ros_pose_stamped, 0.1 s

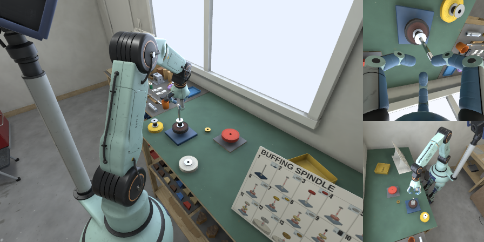R 510 216 247, 19 27 -95, 56 76 33, 32, tips 0 -24 133, 21 12 133, -21 12 132. Base. Camera -147 -400 824, 58 54 -61, 64 -76 -6
pose: {position: {x: 0.5104, y: 0.2157, z: 0.2465}, orientation: {x: 0.304, y: 0.938, z: 0.158, w: 0.049}}
gripper: {position: 0.0317}
thumb: {thumb_x: 0.0000, thumb_y: -0.0239, thumb_z: 0.1326}
index: {index_x: 0.0206, index_y: 0.0120, index_z: 0.1327}
middle: {middle_x: -0.0208, middle_y: 0.0115, middle_z: 0.1323}
base: {forward: 0.0000, left: 0.0000, turn_left: 0.000}

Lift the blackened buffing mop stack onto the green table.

pose: {position: {x: 0.5105, y: 0.2161, z: 0.2464}, orientation: {x: 0.304, y: 0.938, z: 0.158, w: 0.049}}
gripper: {position: 0.0274}
thumb: {thumb_x: 0.0000, thumb_y: -0.0243, thumb_z: 0.1321}
index: {index_x: 0.0216, index_y: 0.0125, index_z: 0.1362}
middle: {middle_x: -0.0208, middle_y: 0.0120, middle_z: 0.1358}
base: {forward: -0.0001, left: 0.0002, turn_left: 0.000}
